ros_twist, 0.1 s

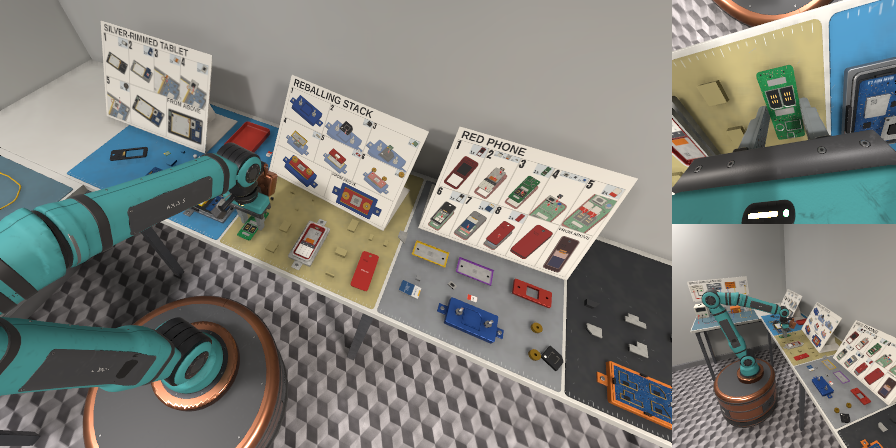R 420 30 19, 0 0 -100, -21 98 0, 43. Camera 108 -433 780, 49 29 -82, 58 -81 6

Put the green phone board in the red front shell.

twist: {linear: {x: -0.001, y: 0.000, z: 0.030}, angular: {x: 0.00, y: 0.00, z: 0.00}}
gripper: {position: 0.039}
